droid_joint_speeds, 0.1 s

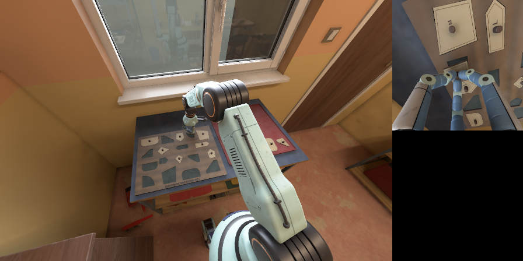R joints -9 52 74 0 46 -124, 592 109 60, 1 3 -100, -68 73 1, 7, tips 0 -11 146, 10 5 146, -11 6 146. Torso joints 289. Base. Head -13 52. Camera 45 193 754, 61 -14 -78, -22 -98 0

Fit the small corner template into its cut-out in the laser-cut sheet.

[0.04, 0.04, 0.02, 0.14, -0.09, 0.29, 1.00, 0.000, 0.000, 0.000, 0.000, 0.000, 0.000, 0.000, 0.000, 0.000, 0.000, 0.000, 0.000, 0.00, 0.00, 0.00]
